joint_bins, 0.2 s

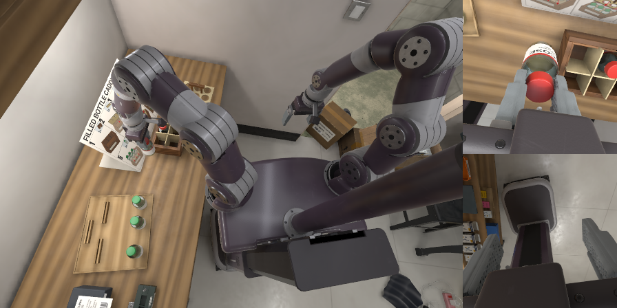R joints -13 7 19 127 0 26 13, 326 -126 333, 0 0 -100, 0 -100 0, 94. L joints 45 29 34 90 -1 27 31, 331 466 230, -1 0 -100, 97 -24 -1, 31. Torso joints 878. Base. Camera -103 275 1019, 40 -16 -90, -13 -98 12

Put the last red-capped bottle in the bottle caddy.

128 128 128 128 128 128 128 255 108 140 121 113 128 138 148 0 128 128 128 128
